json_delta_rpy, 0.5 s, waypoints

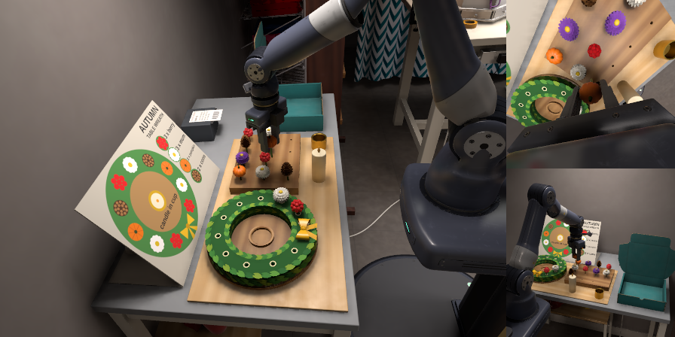R 513 -99 157, 0 -1 -100, -54 -84 1, 37. Base. Camera 368 629 695, 21 -74 -64, -98 -17 -12

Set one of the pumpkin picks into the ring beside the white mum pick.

{"arm": {"position": {"x": 17.3, "y": 97.6, "z": -12.3}, "rotation": {"roll": 0.2, "pitch": -0.1, "yaw": 2.4}, "grip": 0.24}, "base": {"forward": 0.1, "left": -0.1, "turn_left": 0.0}}
